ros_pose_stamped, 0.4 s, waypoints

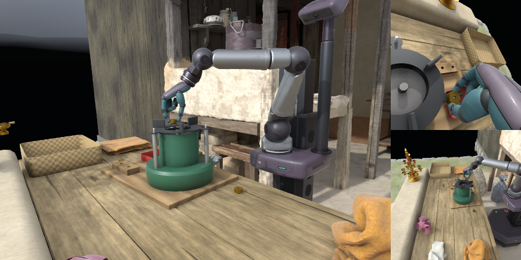R 566 -103 207, 0 1 -100, 73 -68 0, 10, tips 11 30 124, 16 64 125, 7 45 63, -10 42 56, -22 42 51. Base. Camera 1136 674 347, -64 -74 -19, -75 66 -4
pose: {position: {x: 0.5659, y: -0.1031, z: 0.2071}, orientation: {x: -0.917, y: -0.399, z: -0.004, w: 0.002}}
gripper: {position: 0.0097}
thumb: {thumb_x: 0.0105, thumb_y: 0.0299, thumb_z: 0.1240}
index: {index_x: 0.0159, index_y: 0.0642, index_z: 0.1250}
middle: {middle_x: 0.0066, middle_y: 0.0451, middle_z: 0.0626}
ring: {ring_x: -0.0104, ring_y: 0.0423, ring_z: 0.0557}
little: {little_x: -0.0219, little_y: 0.0417, little_z: 0.0506}
base: {forward: 0.0000, left: 0.0000, turn_left: 0.000}

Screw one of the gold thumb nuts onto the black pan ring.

pose: {position: {x: 0.5648, y: -0.1043, z: 0.2074}, orientation: {x: -0.942, y: -0.336, z: 0.000, w: 0.001}}
gripper: {position: 0.0000}
thumb: {thumb_x: 0.0200, thumb_y: 0.0480, thumb_z: 0.1190}
index: {index_x: 0.0175, index_y: 0.0485, index_z: 0.1200}
middle: {middle_x: 0.0066, middle_y: 0.0449, middle_z: 0.0630}
ring: {ring_x: -0.0103, ring_y: 0.0429, ring_z: 0.0553}
little: {little_x: -0.0215, little_y: 0.0417, little_z: 0.0505}
base: {forward: -0.0001, left: -0.0001, turn_left: 0.000}
